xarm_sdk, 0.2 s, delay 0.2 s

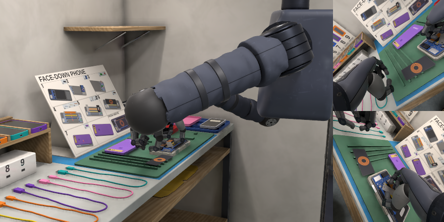R 433 -164 878, 0 0 -100, 93 38 0, 13, tips 17 27 106, 17 67 107, 6 43 75, -10 40 67, -21 39 60. L 447 47 913, 4 -1 -100, -98 22 -4, 4, tips 17 -33 106, 18 -61 108, 7 -43 74, -10 -40 66, -22 -39 59. Base. Camera 54 1215 1291, 27 -94 -20, -96 -27 0
right.set_servo_cartesian([433.0, -163.6, 877.8, -179.9, 0.1, 112.2])
right.set_gripper_position(114)
right.move_thumb(16.9, 27.1, 106.2)
right.move_index(17.5, 66.6, 107.3)
right.move_middle(6.2, 43.5, 74.7)
right.move_ring(-9.7, 40.2, 66.6)
right.move_little(-21.3, 39.0, 59.7)
left.set_servo_cartesian([447.1, 47.3, 913.0, -177.8, -0.2, -102.5])
left.set_gripper_position(34)
left.move_thumb(17.2, -33.0, 106.1)
left.move_index(18.0, -60.5, 107.9)
left.move_middle(6.6, -43.1, 74.2)
left.move_ring(-9.9, -39.9, 66.0)
left.move_little(-21.6, -39.0, 59.3)
base.move(0.0, 0.0, 0.0)

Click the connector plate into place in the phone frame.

right.set_servo_cartesian([434.1, -164.0, 868.8, -179.5, 0.1, 112.1])
right.set_gripper_position(115)
right.move_thumb(17.0, 27.2, 105.5)
right.move_middle(6.2, 43.6, 75.0)
right.move_ring(-9.8, 41.0, 66.1)
right.move_little(-20.9, 39.7, 59.8)
left.set_servo_cartesian([447.3, 47.3, 912.9, -177.8, -0.2, -102.5])
left.set_gripper_position(36)
left.move_thumb(17.2, -32.7, 106.2)
left.move_index(17.8, -60.2, 107.9)
left.move_middle(6.6, -43.2, 74.4)
left.move_ring(-9.9, -40.0, 65.6)
left.move_little(-21.3, -39.1, 58.7)
